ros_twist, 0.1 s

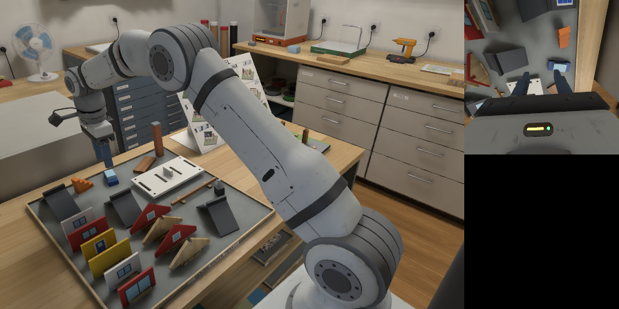R 731 113 118, -1 -1 -100, 100 0 -1, 50. Base. Camera -56 345 585, 63 -57 -52, -67 -74 1

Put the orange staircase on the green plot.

twist: {linear: {x: 0.133, y: 0.157, z: -0.073}, angular: {x: 0.00, y: 0.00, z: 0.55}}
gripper: {position: 0.047}
cmd_vel: {linear: {x: 0.000, y: 0.000}, angular: {z: 0.00}}
